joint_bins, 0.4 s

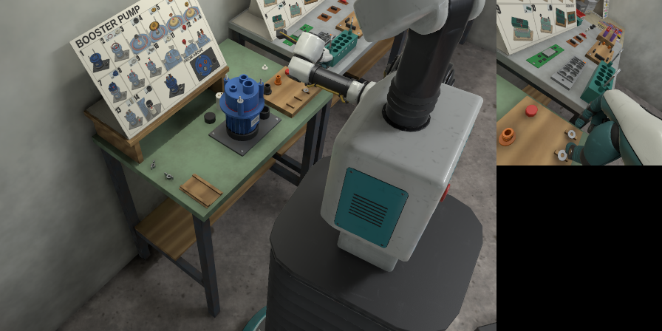R joints 5 39 79 -2 -77 95, 399 -610 880, 16 -6 -98, -5 -100 5, 15, tips 15 26 125, 15 67 126, 6 43 74, -10 40 66, -21 39 60. Torso joints 430. Base. Camera -74 542 1898, 33 -54 -77, -86 -52 0

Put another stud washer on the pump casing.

157 116 73 114 132 154 32 128 128 128 128 130 128 128 128 129 128 128 129 128 127 128 128 128 128 128
